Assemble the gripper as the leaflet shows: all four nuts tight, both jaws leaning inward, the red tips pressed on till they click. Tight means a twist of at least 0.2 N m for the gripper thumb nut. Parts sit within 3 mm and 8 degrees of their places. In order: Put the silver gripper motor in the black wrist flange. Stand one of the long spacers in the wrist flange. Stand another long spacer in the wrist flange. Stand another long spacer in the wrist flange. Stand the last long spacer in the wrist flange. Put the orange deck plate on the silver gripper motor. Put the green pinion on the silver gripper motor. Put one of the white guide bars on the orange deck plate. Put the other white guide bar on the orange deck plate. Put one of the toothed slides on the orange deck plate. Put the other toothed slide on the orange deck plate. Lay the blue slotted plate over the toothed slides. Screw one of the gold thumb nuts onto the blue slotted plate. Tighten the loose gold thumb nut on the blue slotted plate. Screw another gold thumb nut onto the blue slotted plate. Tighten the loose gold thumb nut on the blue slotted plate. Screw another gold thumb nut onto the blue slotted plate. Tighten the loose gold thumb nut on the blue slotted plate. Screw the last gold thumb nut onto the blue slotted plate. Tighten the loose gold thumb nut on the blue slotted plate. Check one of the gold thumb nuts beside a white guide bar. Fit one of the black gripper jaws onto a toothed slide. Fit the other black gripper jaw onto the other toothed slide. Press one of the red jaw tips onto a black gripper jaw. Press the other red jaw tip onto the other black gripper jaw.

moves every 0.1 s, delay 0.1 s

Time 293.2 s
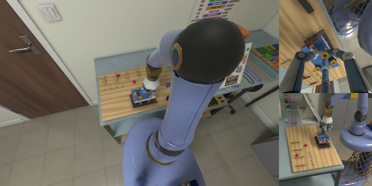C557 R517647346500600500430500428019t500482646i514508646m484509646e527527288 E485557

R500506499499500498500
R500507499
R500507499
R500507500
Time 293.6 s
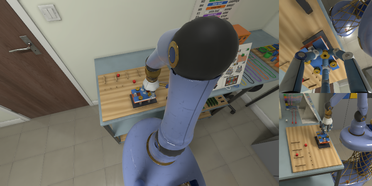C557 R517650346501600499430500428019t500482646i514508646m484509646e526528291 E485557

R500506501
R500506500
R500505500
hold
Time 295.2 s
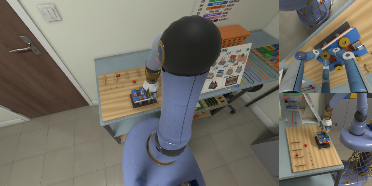C557 R517653346501600499458501591019t500483646i515508646m485510646e521529293 E485557

R501500500501558500500
R501500500501558500500
R501501499500557500500
R501501499500557500500
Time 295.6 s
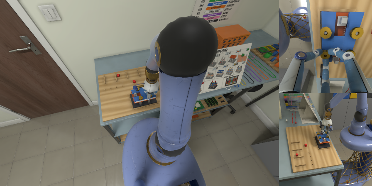C557 R517653346500600500543500590019t500483646i515508646m485510646e520529292 E485557

R501500499500557500500
R501501499500557500500
R500501499500557500500m514486490e490502500
R500500499500558500500
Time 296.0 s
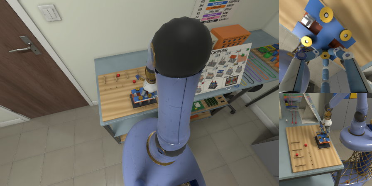C557 R517653346500600500597500525019t500482646i515508646m485509646e517529292 E485557

R500501499500558500500
R500501499500557500500
R500500498500557499500
R499501499500557499500
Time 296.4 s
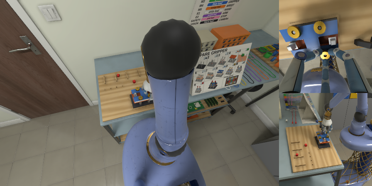C557 R517653346501600500581499441019t500482646i514508646m484509646e513530291 E485557

R499501499500555500500
R499500499500548500500
R499501499500537500500e485504499
R499501500500520500500
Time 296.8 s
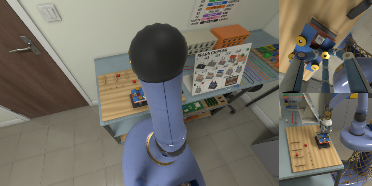C557 R518653346501600500523500403019t500482646i514508646m484509646e507531291 E485557

R499500500500507500500
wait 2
Rt500511495i487494493m511490493
Rt500504498i495498498m504497498
Rt500499500i501500500m499500500
Rt500499500i501501500m499500500
Rt500498500i501501500m498500500
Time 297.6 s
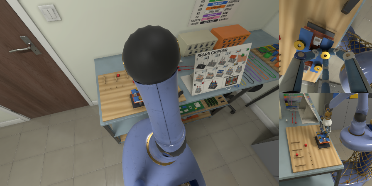C557 R517653346501600500517500401023t500480646i517509647m482510646e506531291 E485557

Rt500498500i501501500m498501500
Rt500498500
Rt500499500
R500500500499498500500
R500497500499486500500
R500494500500471500500
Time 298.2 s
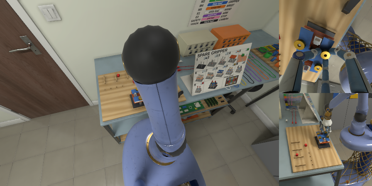C557 R517653346501600499521499402026t500478646i517510647m481511646e507531291 E485557

R501495500500456500500
R500498500500448500500m500499500
R500500501500444501500i502501500m500499500
R500500500500443501500m500501500
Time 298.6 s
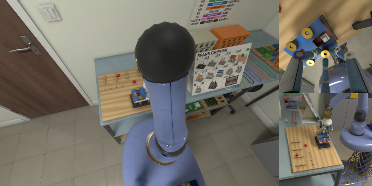C557 R517651346501600500578499438026t500478646i518510647m481511646e514529291 E485557

R500499500500443500500m500501500
R500500500500443500500t500499500
R500500500499443500500
R500500500499444500500
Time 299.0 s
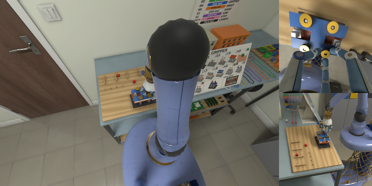C557 R517651346501600500598499520028t500478646i519511647m481511646e518529291 E485557

R500500500500443501500
R501500500500442501500
R501499500500442500500
R500499500500444500500
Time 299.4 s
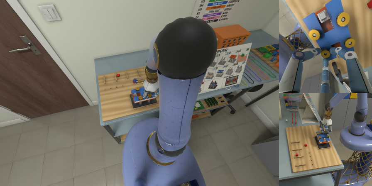C557 R517651346501600500548500588028t500477646i519511647m481511646e520528291 E485557

R500500500499443500500
R500500500499443500500
R500500500500443500500
R500500500500443500500
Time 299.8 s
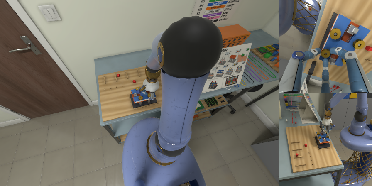C557 R517651346501600499464501593028t500477646i519511647m481511646e522528291 E485557

R500500500499443500500
R500500500499443500500
R500500500500442500500
R500500500500443500500
